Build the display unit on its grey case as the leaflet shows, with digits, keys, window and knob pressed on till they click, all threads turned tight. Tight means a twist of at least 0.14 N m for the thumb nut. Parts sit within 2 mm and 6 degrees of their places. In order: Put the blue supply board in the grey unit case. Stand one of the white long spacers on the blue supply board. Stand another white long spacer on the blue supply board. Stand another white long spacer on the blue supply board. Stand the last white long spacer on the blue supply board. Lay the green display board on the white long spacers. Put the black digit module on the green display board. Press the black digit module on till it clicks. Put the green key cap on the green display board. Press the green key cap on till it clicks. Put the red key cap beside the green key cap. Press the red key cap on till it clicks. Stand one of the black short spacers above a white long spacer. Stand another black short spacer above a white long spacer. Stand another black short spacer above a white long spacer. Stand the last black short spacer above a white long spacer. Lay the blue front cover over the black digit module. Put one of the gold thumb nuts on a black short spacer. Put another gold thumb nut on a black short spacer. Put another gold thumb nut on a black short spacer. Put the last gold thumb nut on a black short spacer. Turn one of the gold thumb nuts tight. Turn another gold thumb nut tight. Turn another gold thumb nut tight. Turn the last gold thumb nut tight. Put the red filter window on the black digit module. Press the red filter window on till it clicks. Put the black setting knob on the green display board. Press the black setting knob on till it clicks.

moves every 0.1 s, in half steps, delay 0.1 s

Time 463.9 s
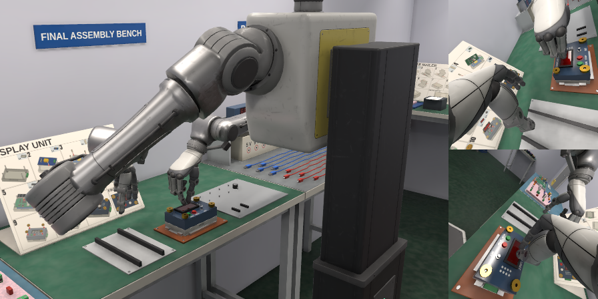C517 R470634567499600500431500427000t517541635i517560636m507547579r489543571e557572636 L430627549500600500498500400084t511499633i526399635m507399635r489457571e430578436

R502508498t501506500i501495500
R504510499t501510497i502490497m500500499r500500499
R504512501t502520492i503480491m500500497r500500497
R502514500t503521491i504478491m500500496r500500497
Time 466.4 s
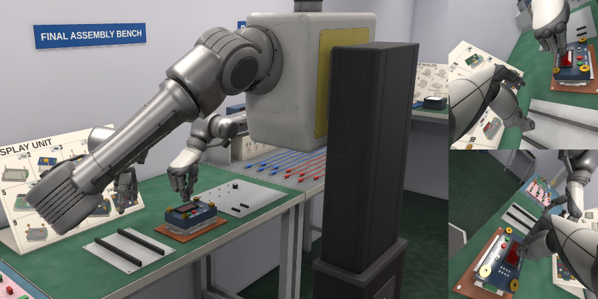C517 R470631567500600500432500427000t518545634i518555635m507549568r489547560e556571637 L430627549500600500498500400084t511499633i526399635m507399635r489457571e430578436

Rt494468503i501540503m498515553r500498505
Rt492449500i505554499m499549559r500499505
Rt493457498i506539497m501559540r500497508
Rt496473496i506517497r500498507
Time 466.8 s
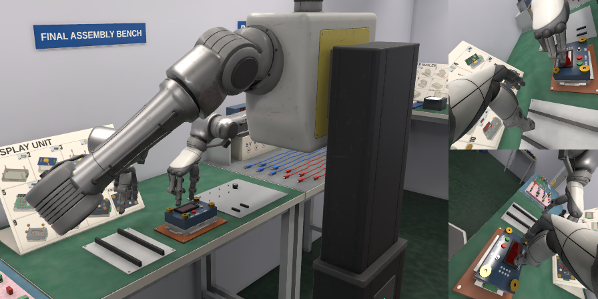C517 R470631567500600500432500427046t513516637i520593639m505563622r489545564e556571637 L430627549500600500498500400084t511499633i526399635m507399635r489457571e430578436

Ri503507498m501520501
Rm500512500
R504498501t500501500i501502499m500497500
R507490507t501504500i500496500m500489500
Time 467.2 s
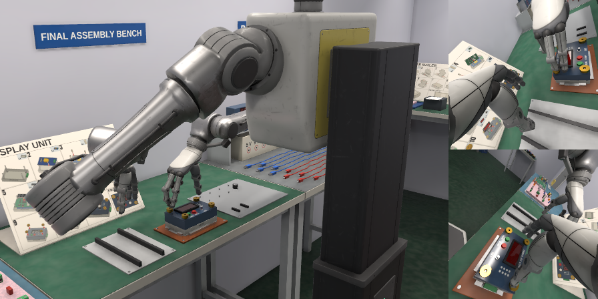C517 R470631567500600500432500427104t509490633i525612635m507609635r489543571e556571637 L430627549500600500498500400084t511499633i526399635m507399635r489457571e430578436

R513484520t501508501i500492501m500488500
R525486547t502510500i500490500m500491500
R539494573500498502500t502510500i500490500m500491500
R554500600498498502500t502510500i500490500m500490500
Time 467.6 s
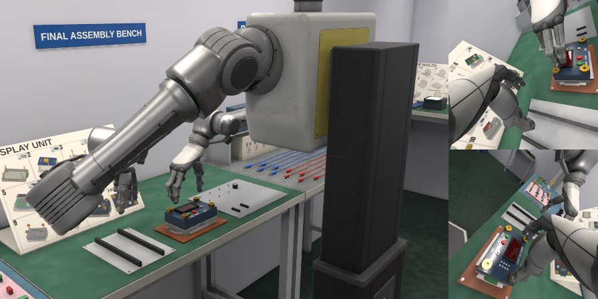C517 R473629574500600500432500427082t510500634i526601636m507595635r489543571e563565642 L430628549500600500498500400084t511499633i526399635m507399635r489457571e430578436

R563506620t502510500i500490500m500489500
R566512627498498500500t502511500i500489500m500489500
R566514627498498502500t502511500i500489500m500489500
R564514626t502511501i500490500m500489500
